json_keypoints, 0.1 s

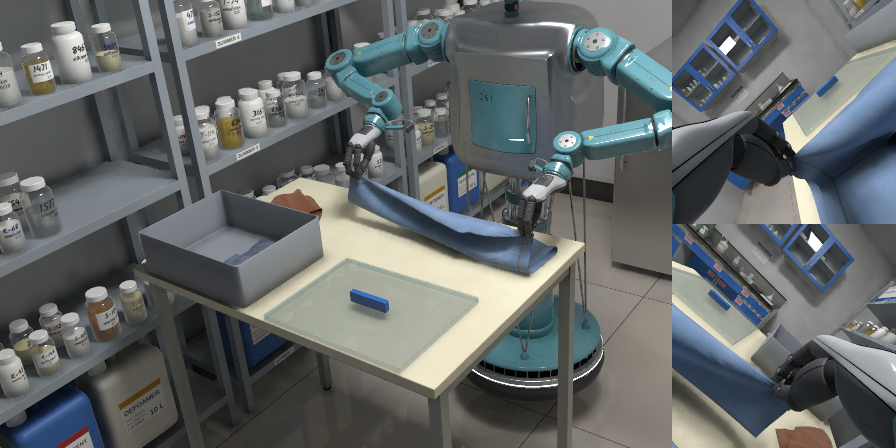R 460 -257 134, 38 -1 -93, 93 -1 38, 0, tips 15 43 122, 24 53 125, 4 52 123. L 485 258 95, 38 -1 -92, -92 1 -38, 0, tips 16 -43 123, 23 -56 126, 4 -53 124. Base. Camera 1941 1020 953, -66 -61 -44, -63 76 -12
{"right": {"points": [414.2, -255.8, 245.3, 450.5, -256.6, 130.4, 469.0, -256.8, 138.0], "thumb": [15.4, 42.6, 122.2], "index": [23.5, 52.7, 124.9], "middle": [4.2, 52.5, 123.5]}, "left": {"points": [439.3, 259.2, 206.3, 475.7, 258.5, 91.5, 494.2, 258.3, 99.1], "thumb": [16.3, -42.8, 122.7], "index": [22.9, -55.6, 125.7], "middle": [4.4, -53.3, 124.3]}, "base": [0.0, 0.0, 0.000]}

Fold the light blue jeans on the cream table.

{"right": {"points": [414.0, -255.8, 245.4, 450.4, -256.6, 130.6, 468.9, -256.9, 138.2], "thumb": [19.0, 65.5, 111.1], "index": [19.3, 35.6, 116.6], "middle": [4.6, 46.4, 120.4]}, "left": {"points": [439.1, 259.3, 206.4, 475.6, 258.6, 91.6, 494.1, 258.4, 99.2], "thumb": [18.4, -65.6, 111.2], "index": [19.7, -36.0, 116.4], "middle": [4.3, -45.9, 120.0]}, "base": [0.0, 0.2, 0.000]}
